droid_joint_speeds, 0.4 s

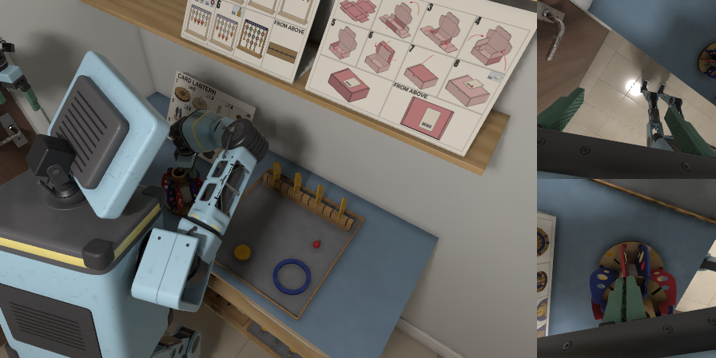R joints 128 13 -122 92 -70 64 150, 485 -52 159, 0 0 -100, -99 -16 0, 3. L joints 167 66 -114 100 -63 115 -145, 377 414 463, 0 1 -100, 0 -100 -1, 110. Torso joints 463. Base. Camera -287 -538 1157, 63 17 -76, 26 -97 0

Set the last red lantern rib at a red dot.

[-0.03, 0.00, -0.02, -0.01, -0.02, -0.02, 0.00, 1.00, 0.00, 0.00, 0.00, 0.00, 0.00, 0.00, 0.00, 0.00, 0.000, 0.000, 0.000, 0.000]
